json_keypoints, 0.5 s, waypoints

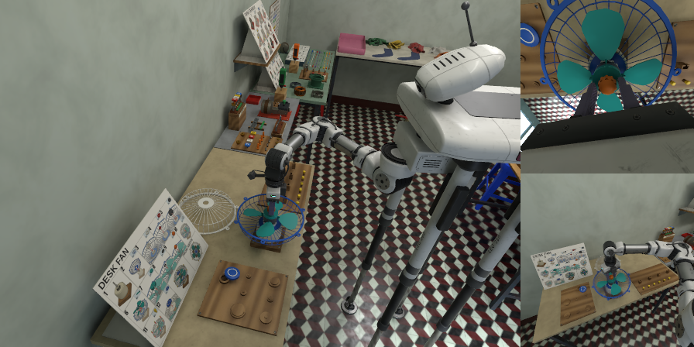R 664 31 165, 0 1 -100, -5 -100 -1, 39. Base. Camera 732 970 1044, -1 -79 -61, -100 -2 5
{"arm": {"points": [663.8, 29.1, 284.6, 665.1, 59.9, 165.0, 662.0, 1.2, 164.3]}, "base": [0.0, 0.0, 0.000]}

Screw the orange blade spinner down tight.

{"arm": {"points": [664.3, 29.7, 284.1, 645.9, 54.1, 164.4, 681.2, 7.0, 163.8]}}
